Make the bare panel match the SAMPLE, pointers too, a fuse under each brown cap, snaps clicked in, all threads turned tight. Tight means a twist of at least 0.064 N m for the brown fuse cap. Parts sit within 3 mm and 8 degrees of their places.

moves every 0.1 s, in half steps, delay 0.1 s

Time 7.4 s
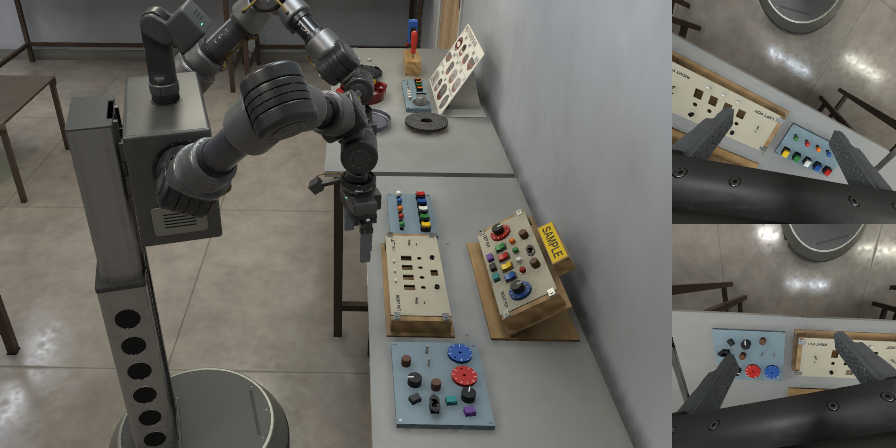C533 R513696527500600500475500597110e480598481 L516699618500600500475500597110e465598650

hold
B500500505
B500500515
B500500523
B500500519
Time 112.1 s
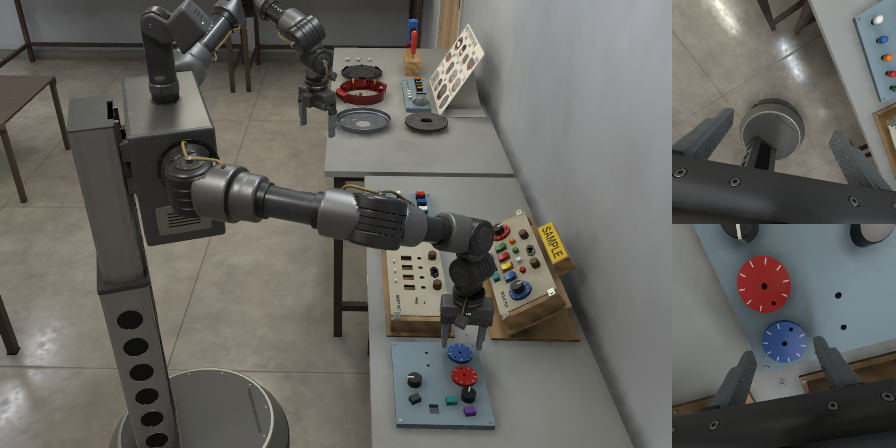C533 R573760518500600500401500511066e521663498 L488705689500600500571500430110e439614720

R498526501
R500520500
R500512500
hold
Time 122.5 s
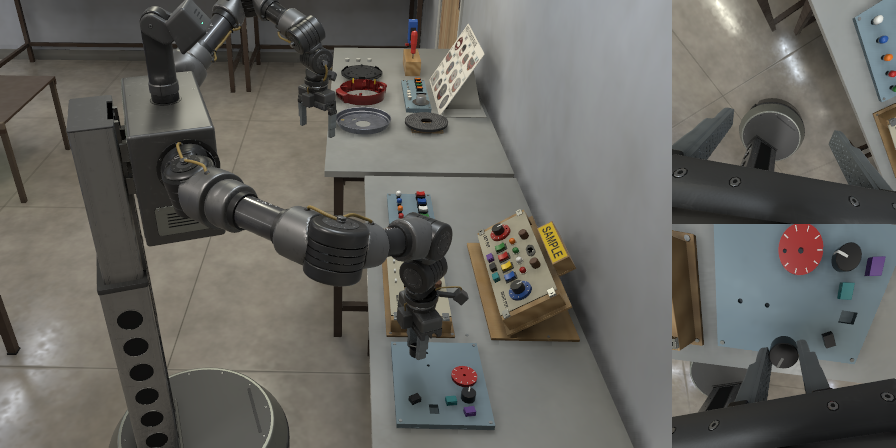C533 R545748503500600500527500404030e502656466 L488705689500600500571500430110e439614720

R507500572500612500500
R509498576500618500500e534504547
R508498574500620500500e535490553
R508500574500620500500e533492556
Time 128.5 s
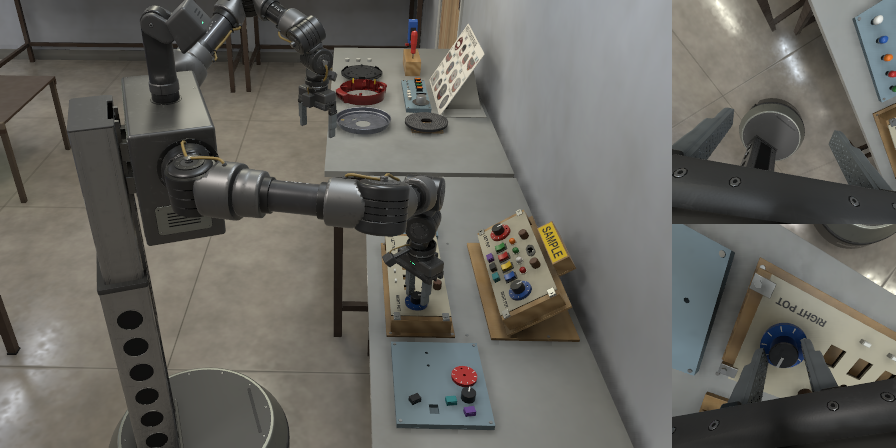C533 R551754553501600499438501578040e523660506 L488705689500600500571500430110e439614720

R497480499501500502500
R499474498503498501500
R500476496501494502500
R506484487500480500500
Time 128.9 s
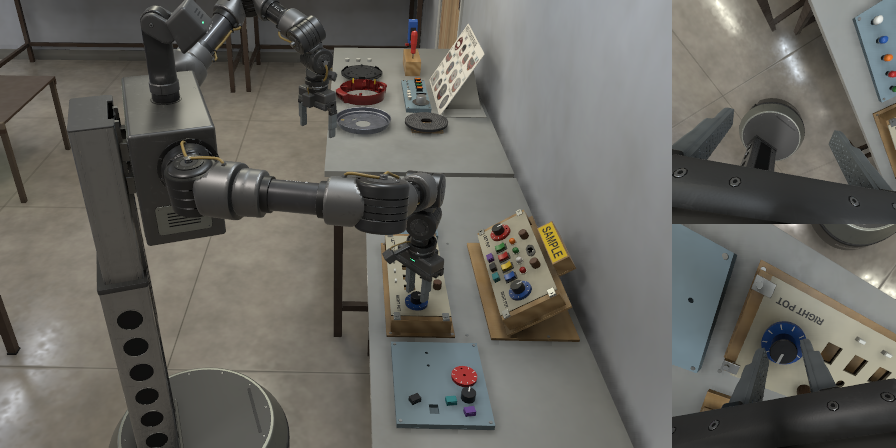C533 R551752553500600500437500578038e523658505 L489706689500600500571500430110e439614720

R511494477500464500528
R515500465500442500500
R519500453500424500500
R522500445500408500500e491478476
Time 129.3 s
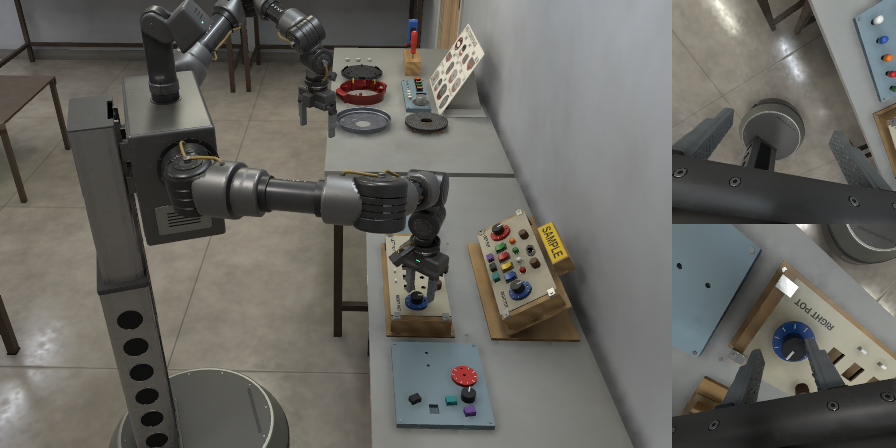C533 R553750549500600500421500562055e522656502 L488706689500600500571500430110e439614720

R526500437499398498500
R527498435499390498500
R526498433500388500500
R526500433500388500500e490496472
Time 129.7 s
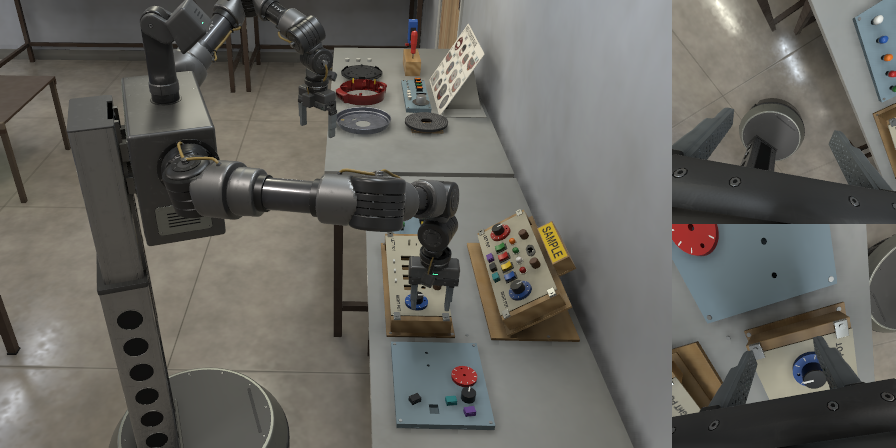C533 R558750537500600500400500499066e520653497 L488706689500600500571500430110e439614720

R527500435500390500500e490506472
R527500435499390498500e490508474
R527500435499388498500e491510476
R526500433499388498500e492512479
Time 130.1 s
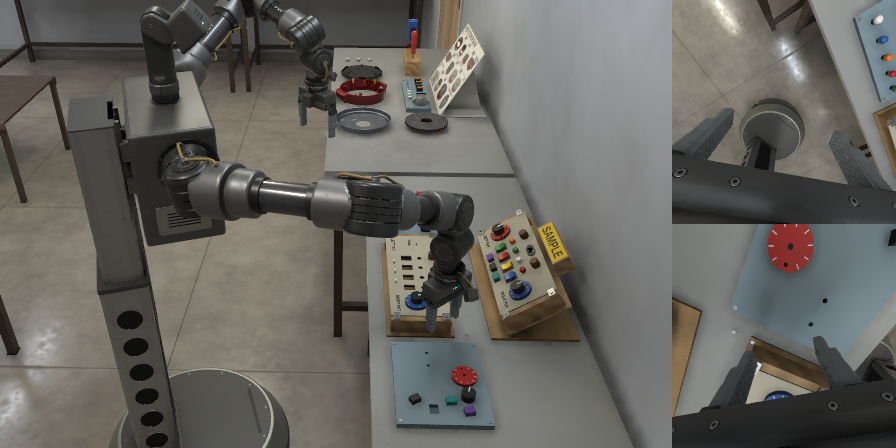C533 R563750524500600501428500431066e518653492 L488706689500600500571500430110e439614720

R526500433497388499500e494510485
R527500435499390498500e495506487
R526500437500394500500e497508492
R522506445500406500500e499516498
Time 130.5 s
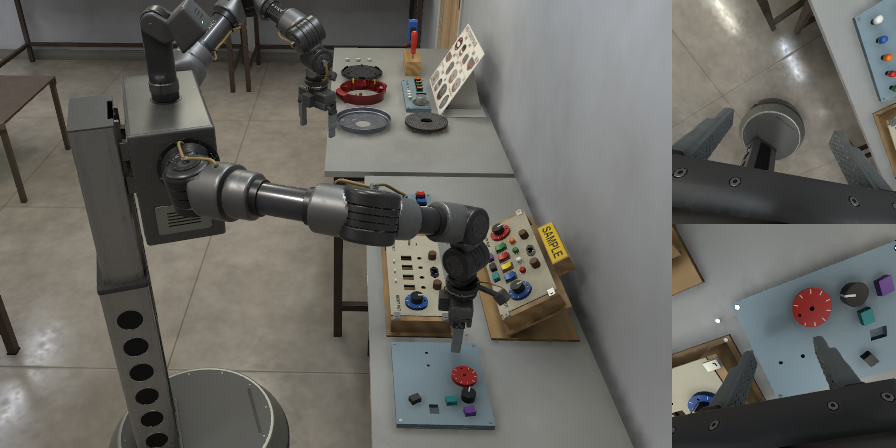C533 R568750511500600500496500400066e517654489 L489705689500600500571500430110e439614720

R518512455497422499500e501518502
R513524467499444498500e501524502
R509538479499464498500
R505542490500482500500
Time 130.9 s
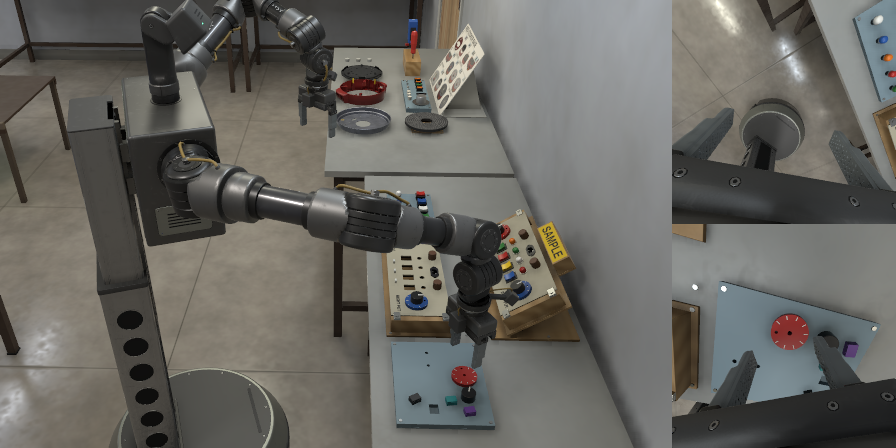C533 R572752502500600500548500412066e517658488 L489705689500600500571500430110e439614720

R503532497
R500518500500498500500
hold
R498502501
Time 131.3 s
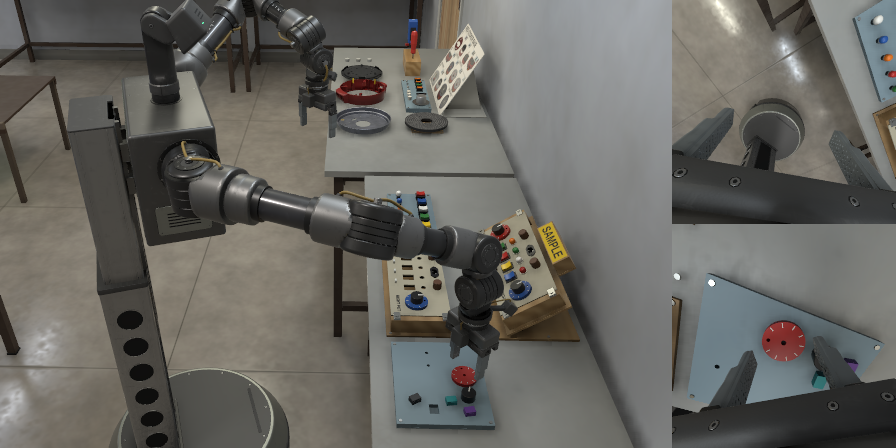C533 R573759500500600500555500417066e518662490 L489706689500600500571500430110e439614720

hold
hold
R500502500
R498508501
R497516499
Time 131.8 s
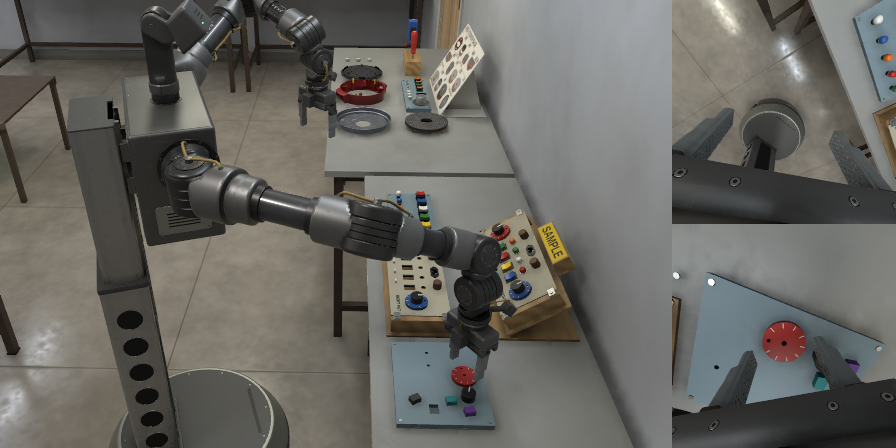C533 R573759500500600500555500417066e518662490 L489706689500600500571500430110e439614720

R497522499
R499524498
R500526500
R500520500
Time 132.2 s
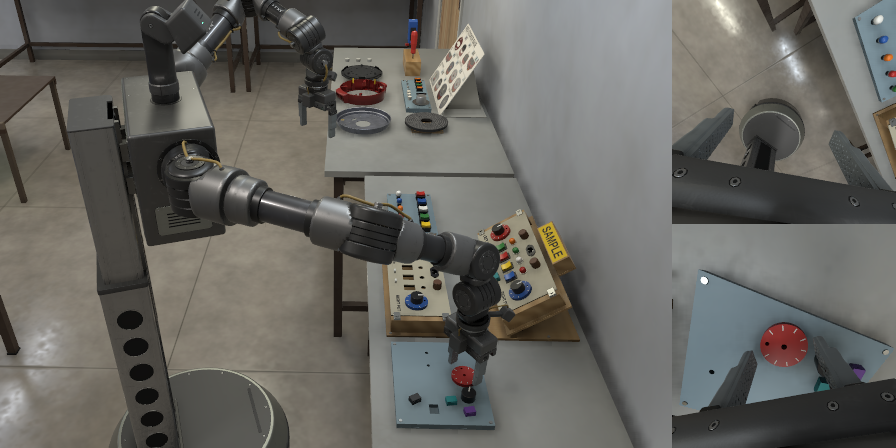C533 R572763500500600500555500417066e518665490 L488705689500600500571500430110e439614720

R500512500
hold
hold
R501500502500500500487
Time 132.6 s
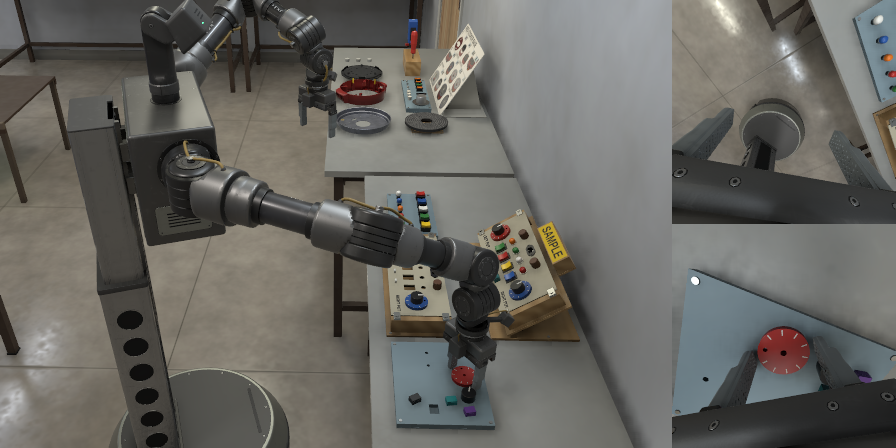C533 R572766500500600500555500417066e518667491 L489706689500600500571500430110e439614720

hold
hold
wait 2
R499500498500500500496
hold
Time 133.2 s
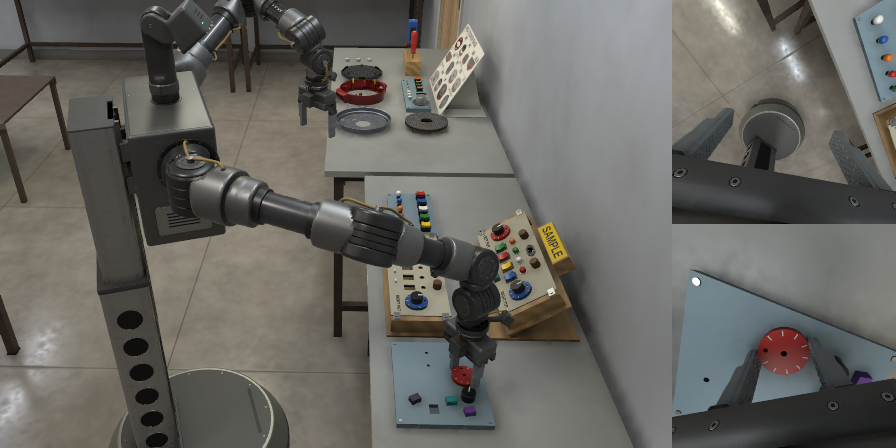C533 R572766500500600500555500417055e518667491 L488705689500600500571500430110e439614720

hold
hold
R498490501
R499476503
R500454504500502500500
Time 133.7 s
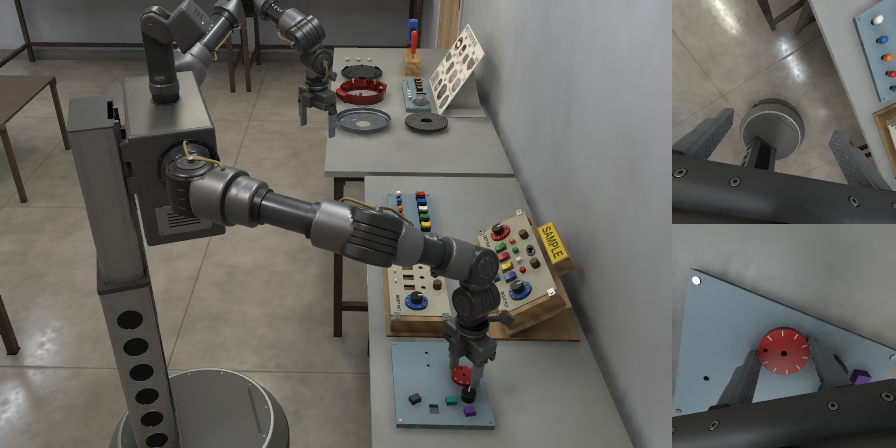C533 R572765500500600500555500417055e518667491 L489706689500600500571500430110e439614720

R497436510500504500500
R495430527500512500500
R490438548500522500500
R485458576500534500500
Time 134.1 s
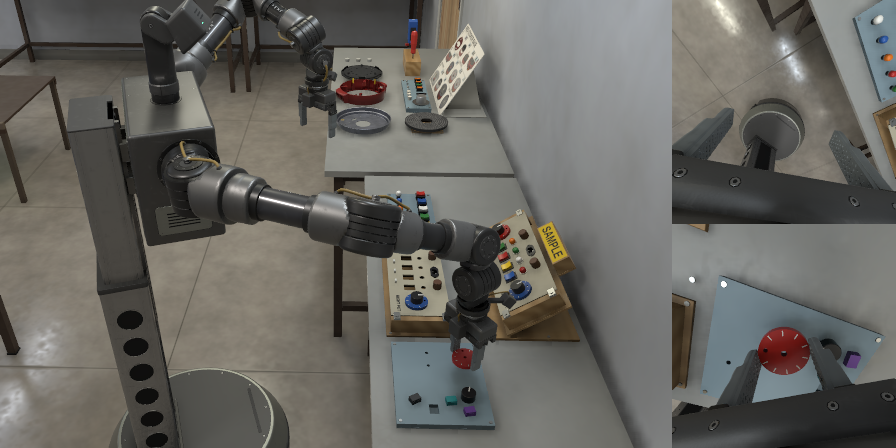C533 R572753504500600500551500414055e517660488 L488705689500600500571500430110e439614720

R481478599500542500500
R480492618501550502500
R478498630501556502500
R477500639500558500500e526498569
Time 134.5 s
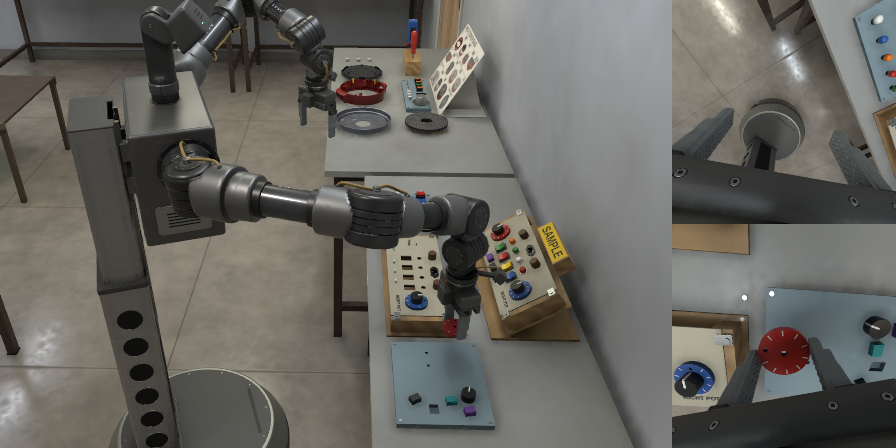C533 R568749524500600500523500403055e519658493 L488705689500600500571500430110e439614720

R475500639500560500500e524494583
R477498639500560500500e523494590
R476500637501560502500e519496593
R475500639503560501500e514498601
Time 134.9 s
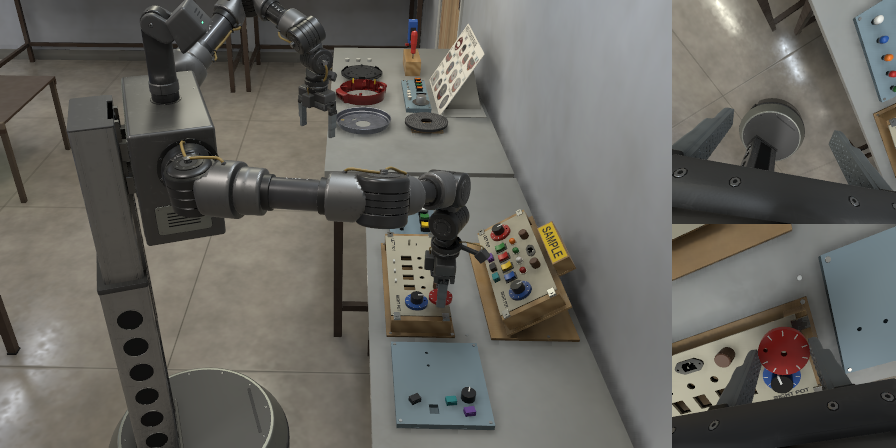C533 R564749551500600500482500402055e524657508 L488706689500600500571500430110e439614720

R476498637502560499500e509498605
R473500636500560500500e504508609
R474498638500560500500e496504621
R476500637500560500500e490504623
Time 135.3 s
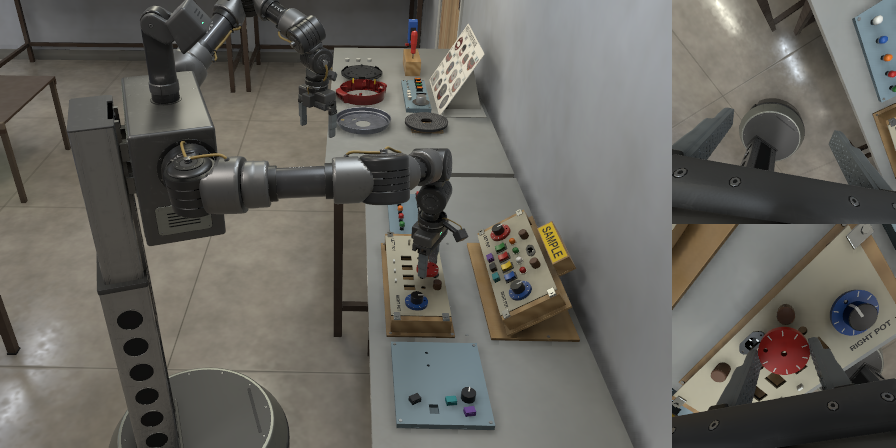C533 R559749578500600500445500417055e526657529 L489705689500600500571500430110e439614720

R478498636502560499500e481508627
R478500625502554499500e474516620 Le499502503
R481500609500548500500e470510614
R484504583500538500500e467508589
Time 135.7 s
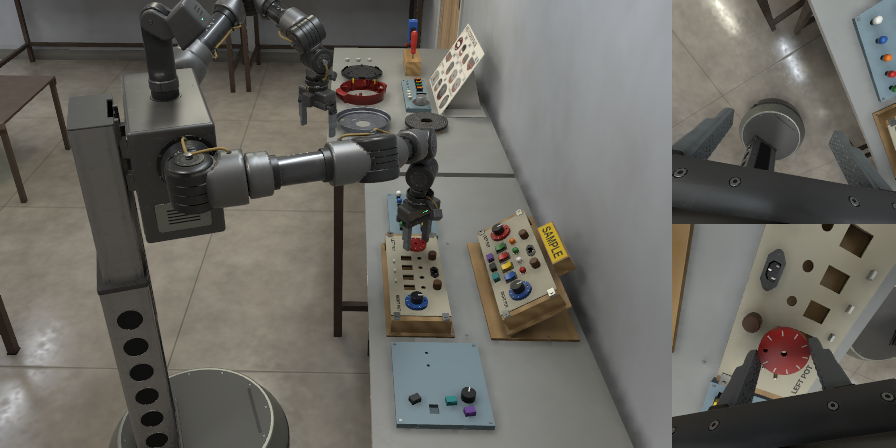C533 R555749604500600500417500444055e523659554 L488706689500600500571500430110e440613720

R489498564501528497500e473506565
R494508536501516497500e481512541 Le500500500
R497514516500508500500
hold
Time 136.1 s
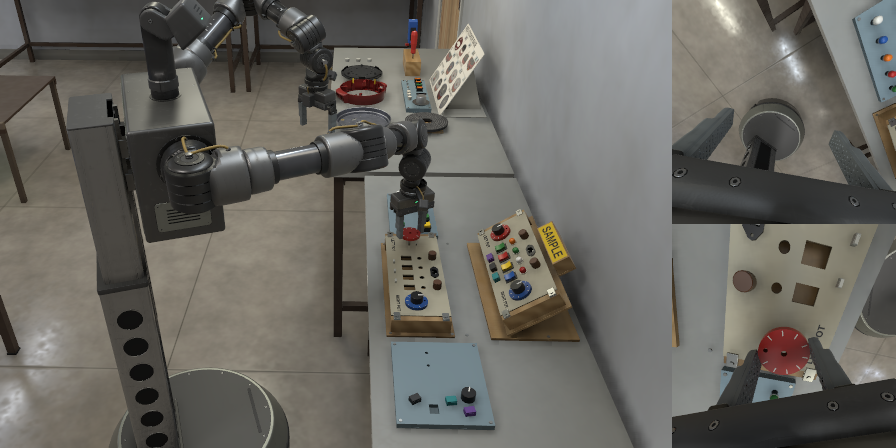C533 R552750615500600500409500459055e517661569 L488706689500600500571500430110e440613720

hold
hold
hold
R500500500
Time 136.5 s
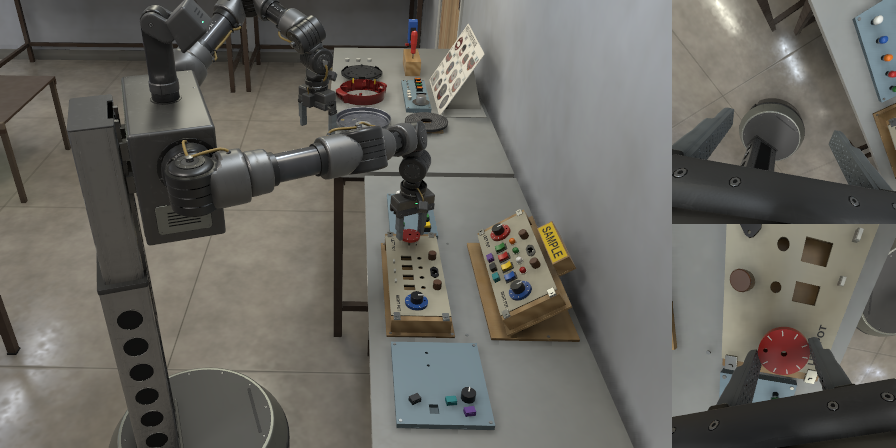C533 R553751616500600500408500460055e517662570 L488705689500600500571500430110e439614720

hold
R500504500
R497506499
R497508499
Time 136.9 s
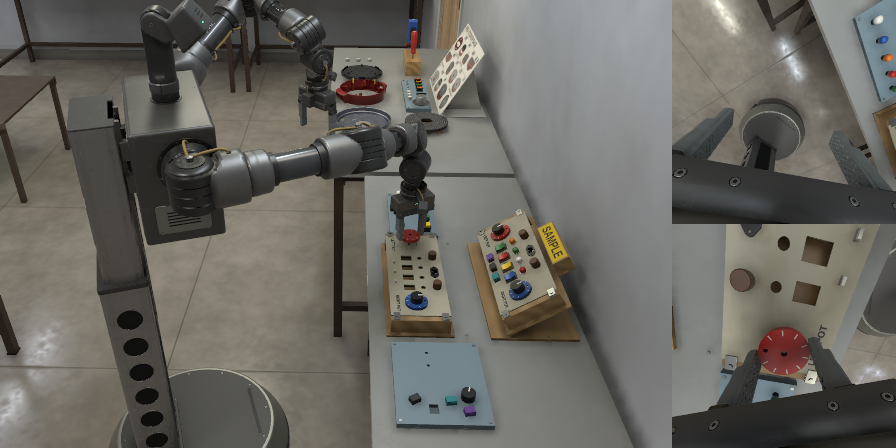C533 R553751616500600500408500460055e517662570 L489706689500600500571500430110e439614720

R500508500
R500508500
R500508500
R500510500
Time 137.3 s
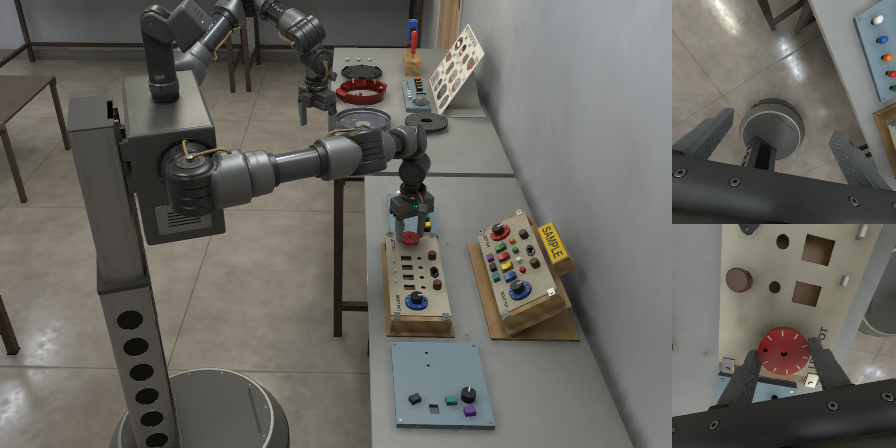C533 R552753616500600500409500460055e516663570 L488706689500600500571500430110e439614720

R500512500
R500512500
R500512500
R500512500
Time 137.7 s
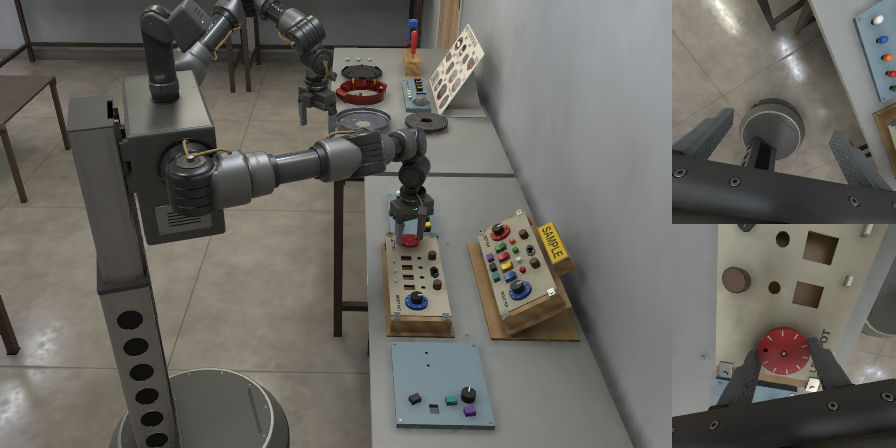C533 R553755616500600500408500460055e516665571 L488706689500600500571500430110e439614720

R500512500
R499508498
R499506498
hold
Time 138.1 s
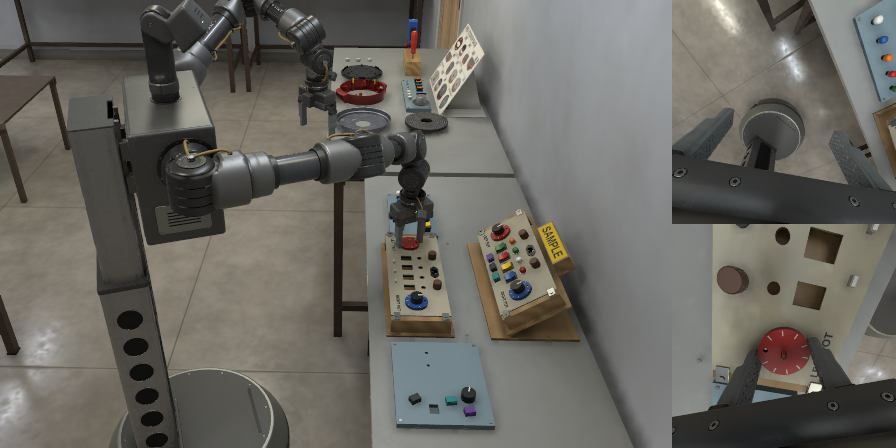C533 R552757616500600500409500460055e516667571 L488706689500600500571500430110e439614720

hold
R500500500500500500510
R500500500500500500507
hold
hold
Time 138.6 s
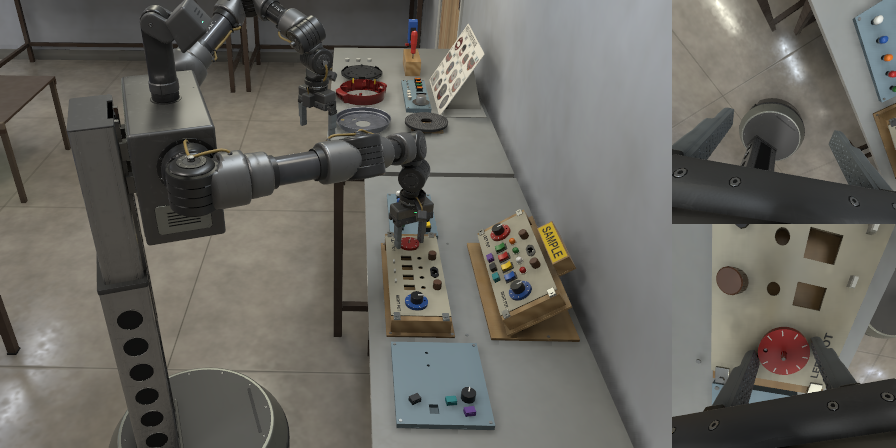C533 R552758616500600500408500460065e516667571 L488706689500600500571500430110e439614720

R500498500
R500490500
R499478498
R500464494
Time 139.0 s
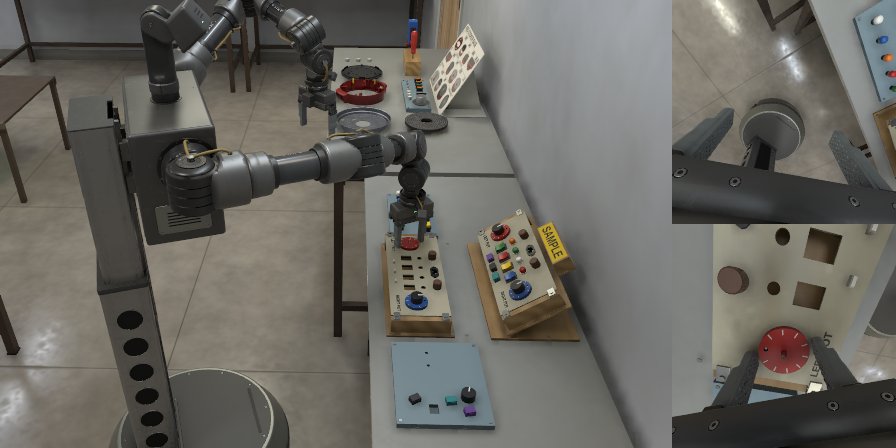C533 R552757616500600500408500460062e516667571 L488706689500600500571500430110e439614720

R501458487500496500500
R505468466500486500500
R509484443500474500479
R514496412500462500500
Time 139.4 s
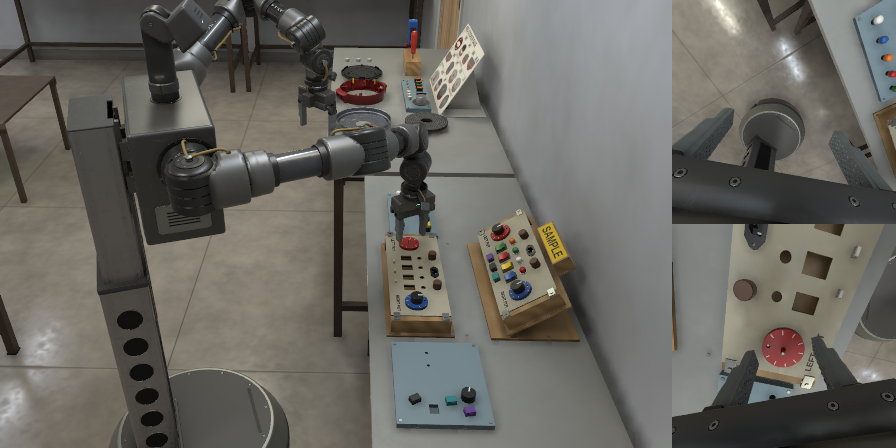C533 R553750611500600500411500454062e518661566 L488706689500600500571500430110e439614720

R519500389500454500500
R522500368500446500500
R521500360501442502500e519470373
R521498356500440500500
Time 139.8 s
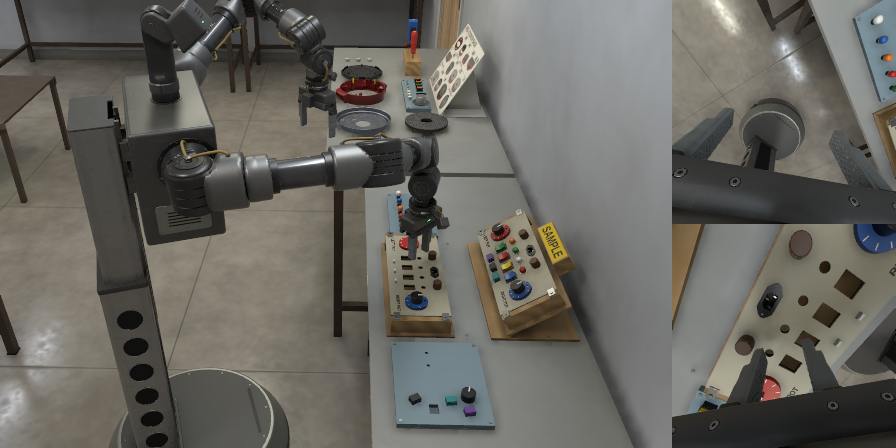C533 R557750589500600500431500428041e524657545 L489706689500600500571500430110e439614720

R520498358498440501500
R520500358498440501500
R523500355498438501500e489490391
R523500355500438500500e484502389
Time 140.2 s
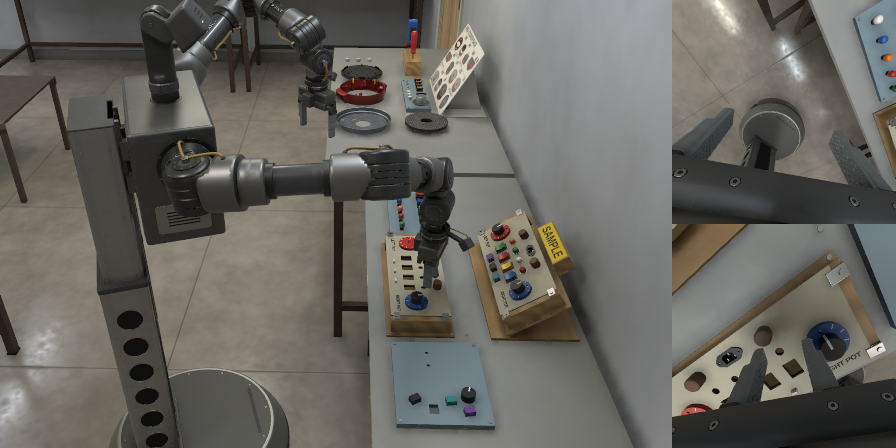C533 R561750561500600500466500406041e525652522 L488706689500600500571500430110e439614720

R523500355500438500500e480508394
R524500357500440500500e477512404
R522500358500438500500e474510414
R522500358498438501500e473512422
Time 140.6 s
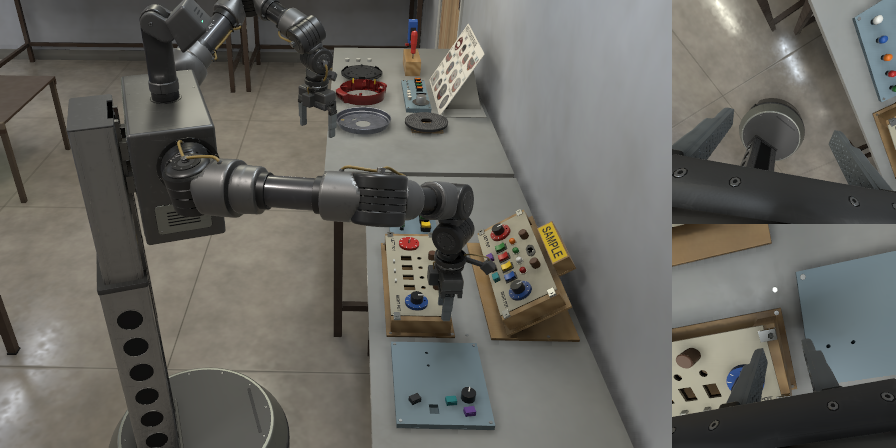C533 R565750532500600500507500400041e521653501 L488705689500600500571500430110e439614720

R523500359497438499500e475508437
R523500359499440498500e475510445
R521500366500442500500e481514454
R517504385500450500500e487520471
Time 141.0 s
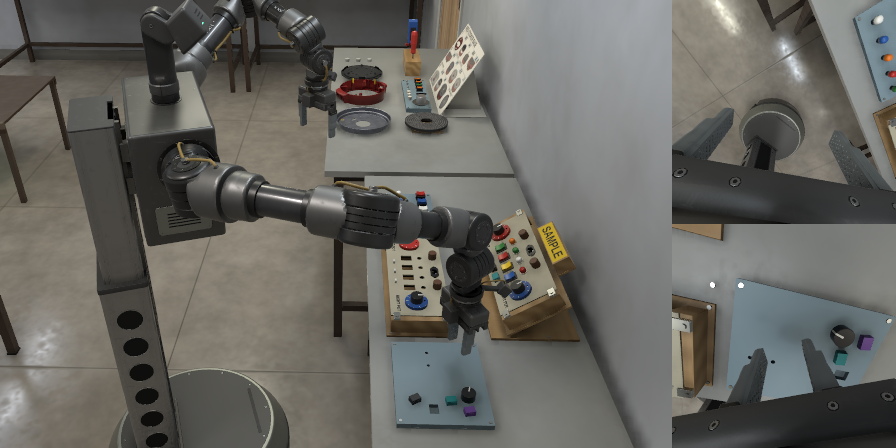C533 R569750504500600500546500411041e516655487 L488706689500600500571500430110e439615720

R515516407498458501500
R511532436497472499500
R507542461499482498500e503534501
R502540482e501534502
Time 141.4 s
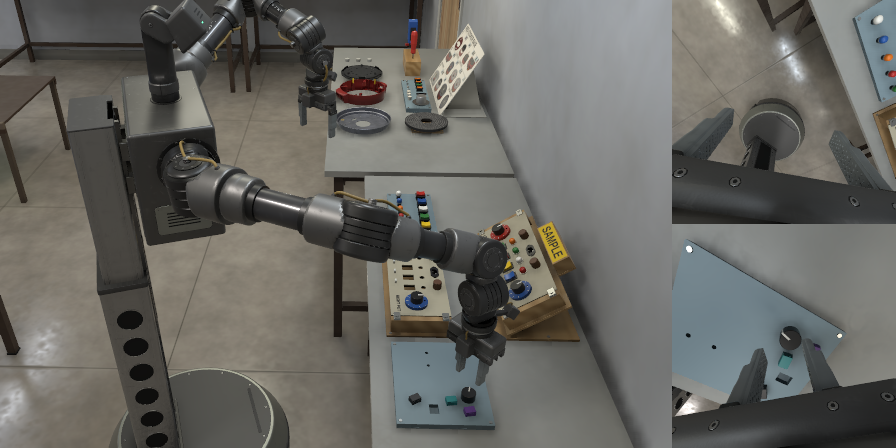C533 R572754487500600500567500426041e515659484 L489706689500600500571500430110e439614720

R499530492e503526503
R500516500e501514504 Le495506498
hold
hold
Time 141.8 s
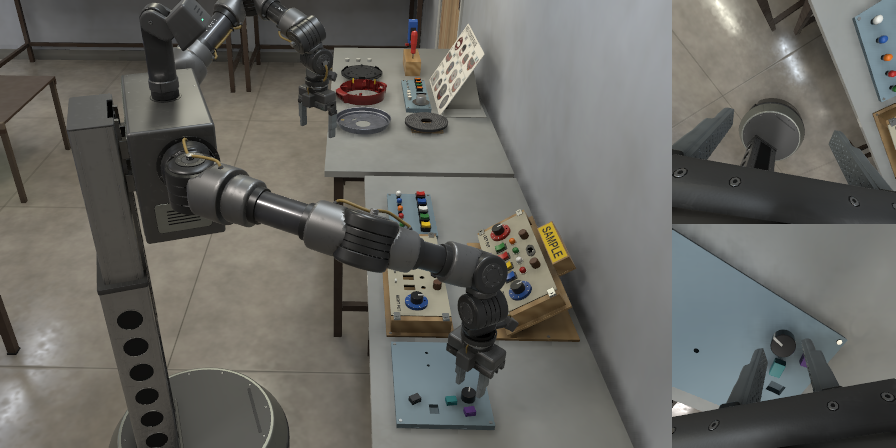C533 R572759486500600500569500427041e515664485 L488706689500600500571500430110e440614720

R501496502500500500500
hold
hold
R499506498
